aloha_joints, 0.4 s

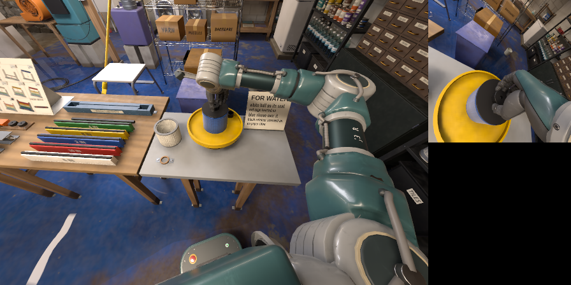R joints 91 46 -88 104 54 -91 88, 596 -175 209, 0 0 -100, 86 -50 0, 32, tips 13 24 124, 22 69 125, 4 73 125, -12 64 121, -28 67 110. Torso joints 645. Base. Camera 125 -26 599, 58 -18 -80, -31 -95 0
[1.596, 0.798, -1.543, 1.820, 0.950, -1.591, 1.528, 0.33, 0.013, 0.024, 0.124, 0.022, 0.069, 0.125, 0.004, 0.073, 0.125, -0.012, 0.064, 0.121, -0.028, 0.067, 0.110, 0.645, 0.000, 0.000, 0.000]

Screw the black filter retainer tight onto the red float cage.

[1.639, 0.792, -1.507, 1.814, 0.993, -1.644, 1.502, 0.39, 0.013, 0.021, 0.124, 0.022, 0.072, 0.125, 0.004, 0.076, 0.125, -0.012, 0.067, 0.121, -0.028, 0.070, 0.110, 0.645, 0.000, 0.000, 0.000]
